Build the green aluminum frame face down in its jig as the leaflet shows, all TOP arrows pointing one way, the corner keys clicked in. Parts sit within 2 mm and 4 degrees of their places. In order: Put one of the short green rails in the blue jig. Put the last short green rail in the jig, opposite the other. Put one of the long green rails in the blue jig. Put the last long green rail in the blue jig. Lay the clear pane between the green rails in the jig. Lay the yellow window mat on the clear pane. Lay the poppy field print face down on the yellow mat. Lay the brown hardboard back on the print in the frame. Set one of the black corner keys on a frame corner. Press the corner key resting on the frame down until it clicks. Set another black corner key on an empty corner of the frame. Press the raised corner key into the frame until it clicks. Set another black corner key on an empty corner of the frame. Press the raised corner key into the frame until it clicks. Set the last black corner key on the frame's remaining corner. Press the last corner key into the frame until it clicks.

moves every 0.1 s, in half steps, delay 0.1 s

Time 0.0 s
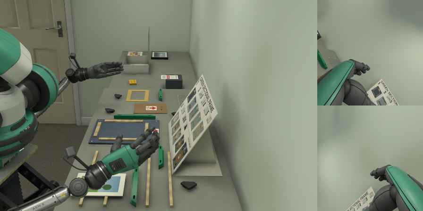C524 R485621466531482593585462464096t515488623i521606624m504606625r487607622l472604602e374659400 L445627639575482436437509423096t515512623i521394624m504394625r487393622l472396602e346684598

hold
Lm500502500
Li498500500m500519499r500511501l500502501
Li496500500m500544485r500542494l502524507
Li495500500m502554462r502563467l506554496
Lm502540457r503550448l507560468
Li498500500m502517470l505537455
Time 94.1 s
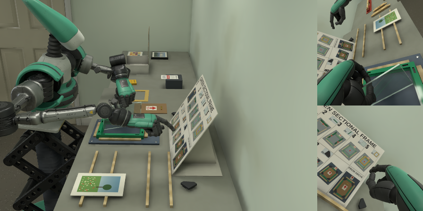C524 R503650510547588504588453508000t532578595i528610621m505540564r490538559l478538555e376622488 L463660594498600508462492592000t518461606i519447608m507455563r490457556l478458551e451652686

L493498521501532501500
L494500524503532500500
L493500521506530500500
L496504507518518501500
L498510493527506501500
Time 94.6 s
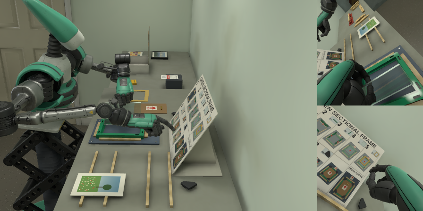C524 R503650510547588504588453508000t532578595i528610621m505540564r490538559l478538555e376622488 L461660600501599511490489599000t518461606i519447608m507455563r490457556l478458551e449652690

L498510490524500501500
L500506494516500501500
L500504497
L500506497503500500500t501496498i501504497
L500504494511506503500t500499499i500502499e511474486
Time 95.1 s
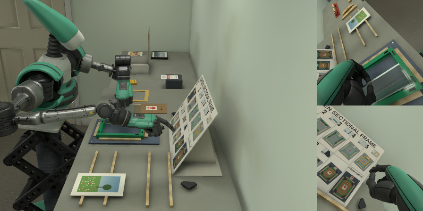C524 R503650510547588504588453508000t532578595i528610621m505540564r490538559l478538555e376622488 L461662599500596528494472596000t518461606i519447608m507455563r490457556l478458551e453647683

L501502490520512505500t500501500i500499500e518454476
L500500492516508504500t500502500e511466480
Lt500502500i500498500
hold
hold
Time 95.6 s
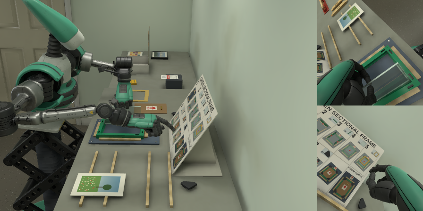C524 R503650510547588504588453508000t532578595i528610621m505540564r490538559l478538555e376622488 L461663598499593538499462593000t518463606i519445608m507455563r490457556l478458551e455641679

L501498499503500500500t500501500i499498500e504488496
L501494493508500500500e507476490
L500492489508500500500t500505501i499493500m500501504r500500503l501502502e508470483
L500494489508500500500t500502500i500497500m500501505l501502503e507468481
L500498489t500507502i499493500m500501507r500501503l501503503e504476487
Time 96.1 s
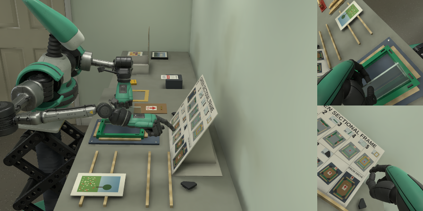C524 R503650510547588504588453508000t532578595i528610621m505540564r490538559l478538555e376622488 L461662597499591542500458591004t518466606i518440608m507456565r490458558l478459552e457635676

L498500487t500503500i500498500m500500506r500503504l500501505e503480489
L500506483503500500500t500507500i499493500m500500505r500502504e504482484
L500514480507500498500t500502499i500498500m500500503l500500503e502484477
L499522477506500500500t499506500i499494500m500500502r500500502l501500502e501494476
L501528476t500502500i500498500r500500502
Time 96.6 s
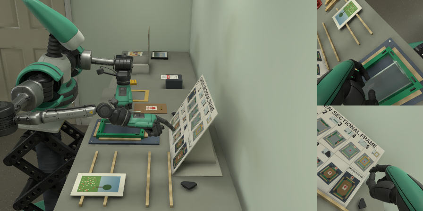C524 R503650510547588504588453508000t532578595i528610621m505540564r490538559l478538555e376622488 L461663593500589546499454589013t517473607i517433608m507456573r490460563l478461558e457631672

L499538475t499506500i499495499r500500502l500500501
L499540477r500500502l500500501
L500542480i499497500
L500540483
L498532487i500499500
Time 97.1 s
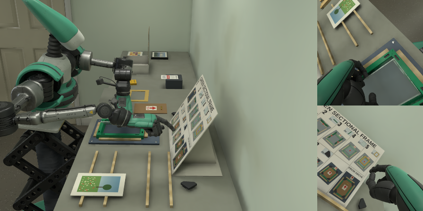C524 R503650510547588504588453508000t532578595i528610621m505540564r490538559l478538555e376622488 L461674586499588547500453588023t516479607i516427608m507456574r490460566l479461560e456636666

L500522494497500500500
L500516500486500500500
L499514504473500499500
L499512504467500499500i500501500
L499510504467500499500
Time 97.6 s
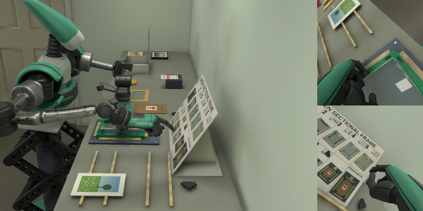C524 R503650510547588504588453508000t532578595i528610621m505540564r490538559l478538555e376622488 L461680585500592538499462592023t516479607i516426608m507456574r490460566l479461560e456640671

L500510500469500501500
L500508497472500501500
L500504494
L500500492494500500500
L500498489i500501500
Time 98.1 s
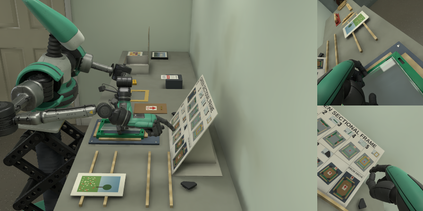C524 R503650510547588504588453508000t532578595i528610621m505540564r490538559l478538555e376622488 L461682583500599514499486599023t516479607i516427608m507456574r490460566l479461560e453648682

L498498490
hold
hold
L500498500i500499500
hold
hold
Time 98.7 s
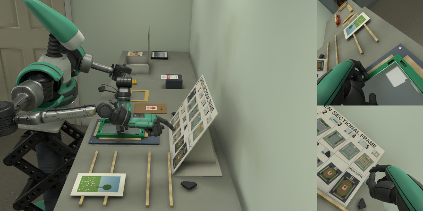C524 R503650510547588504588453508000t532578595i528610621m505540564r490538559l478538555e376622488 L461682581500599514499486599023t516479607i517427608m507456574r490460566l479461560e453648681

L500500500
L500492500
L500478497
L500466497
L500458494e508474491
L500458494
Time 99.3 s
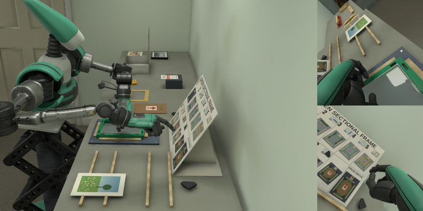C524 R503650510547588504588453508000t532578595i528610621m505540564r490538559l478538555e376622488 L461676581500599514500486599023t516479607i517427608m507456574r490460566l479461560e454645679

L500466497
L500480500
hold
hold
hold
L501518501497500500500
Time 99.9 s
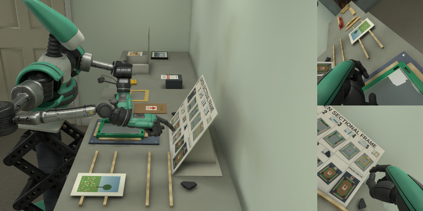C524 R503650510547588504588453508000t532578595i528610621m505540564r490538559l478538555e376622488 L461671580500599514499486599023t516479607i517426608m507456574r490460566l479461560e455642678

L503534503494500500500
L502538504494500500500
L502530504
L500518500
hold
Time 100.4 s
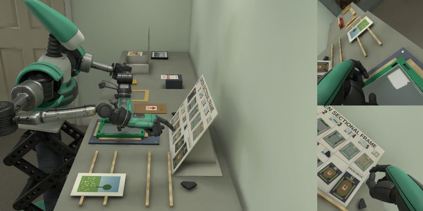C524 R503650510547588504588453508000t532578595i528610621m505540564r490538559l478538555e376622488 L462679581500599511499489599023t516479607i517426608m507456574r490460566l479461560e453647681

hold
hold
L500510503
L500520503
L502520504
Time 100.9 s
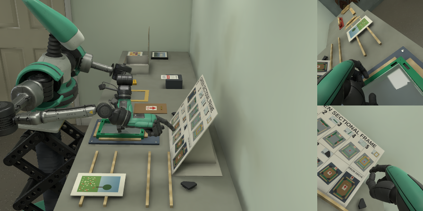C524 R503650510547588504588453508000t532578595i528610621m505540564r490538559l478538555e376622488 L462680581500599511499489599023t516479607i517426608m507456574r490460566l479461560e453647681

L502514504
L500508508
L499502510
L499498510
L499496507i500501500
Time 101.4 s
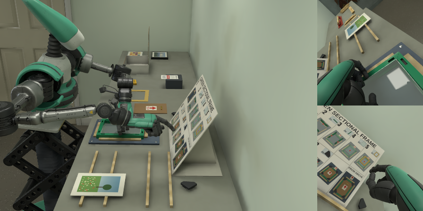C524 R503650510547588504588453508000t532578595i528610621m505540564r490538559l478538555e376622488 L462683582500599510499490599023t516479607i516426608m507456574r490460566l479461560e452649683

L500480500
L500460494
L500454492
L500460494
L500476497
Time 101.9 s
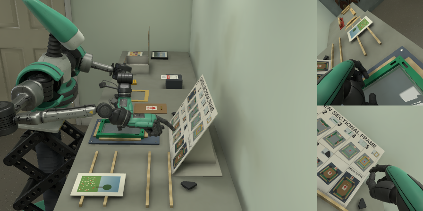C524 R503650510547588504588453508000t532578595i528610621m505540564r490538559l478538555e376622488 L462676582500599510499490599023t516479607i516427608m507456574r490460566l479461560e453646682

hold
hold
hold
L501500523t500498499i500502499
L504500548t501496499i501504499m500500499r500500499l500500499
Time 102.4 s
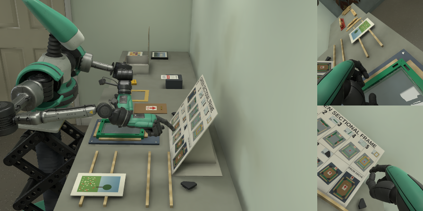C524 R503650510547588504588453508000t532578595i528610621m505540564r490538559l478538555e376622488 L462673582500599510500490599023t516479607i516427608m507456574r490460566l479461560e454645681

L508498576497500500500t500499500i500501500m500501500r500499500l501500500
L508498599m500500501r500500501e473502595
L510500614r500500501e462498604
L510500620499500501500e449498606
L509500621e439496605
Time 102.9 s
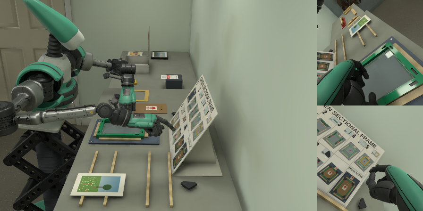C524 R503650510547588504588453508000t532578595i528610621m505540564r490538559l478538555e376622488 L464673606500600509499491600021t516478606i517428608m507456575r490460566l479461560e447646702

L510500623499502501500e432490598
L511498621497502500500
L511498621
L510500623499500501500
L512500624
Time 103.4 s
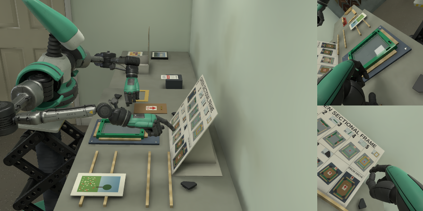C524 R503650510547588504588453508000t532578595i528610621m505540564r490538559l478538555e376622488 L467673643500600506500494600021t516478606i517428608m507456575r490460566l479461560e423642731

L513500623499500501500
L513500623499500501500
L511500621499500501500
L511500621499500501500
L510500623
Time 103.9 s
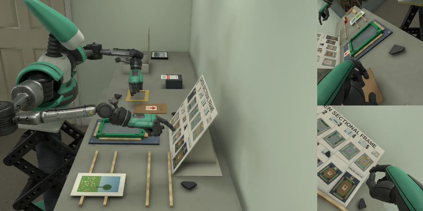C524 R503650510547588504588453508000t532578595i528610621m505540564r490538559l478538555e376622488 L469673673500600503500497600021t516478606i517428608m507456575r490460566l479461560e406634741

L510498623499500501500
L511500621497500500500
L511500621
L511500621500502500500
L510502617500502500500
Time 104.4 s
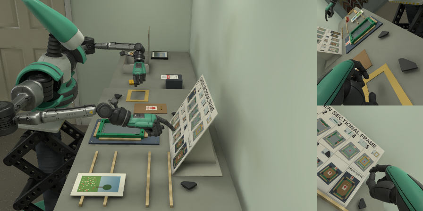C524 R503650510547588504588453508000t532578595i528610621m505540564r490538559l478538555e376622488 L472673706500600501500499600021t516478606i517428608m507456575r490460566l479461560e395626745

L509520597500500500500
L506540572500500500500
L504546540
L502540513
L500522500
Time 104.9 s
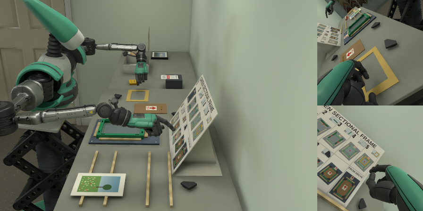C524 R503650510547588504588453508000t532578595i528610621m505540564r490538559l478538555e376622488 L474682726500600500501500600021t516478606i517428608m507456575r490460566l479461560e395628744

hold
hold
hold
hold
L503514500
L504528498
